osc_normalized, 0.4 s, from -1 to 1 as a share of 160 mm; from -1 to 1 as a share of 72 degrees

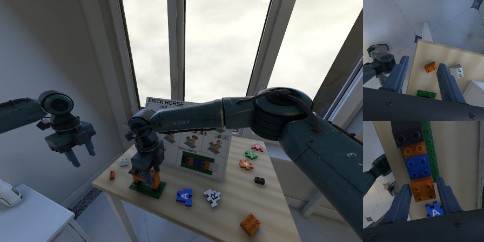R 400 116 80, 0 -1 -100, 96 -29 0, 41. L 426 369 123, -1 0 -100, 96 -29 -1, 46. Base. Camera 120 4 447, 88 4 -48, 4 -100 0

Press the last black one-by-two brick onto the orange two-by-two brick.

[0.000, -0.026, 0.152, 0.000, 0.000, -0.014, 0.17, 0.000, 0.000, 0.000, 0.000, 0.000, 0.000, 0.17, 0.000, 0.000, 0.000]
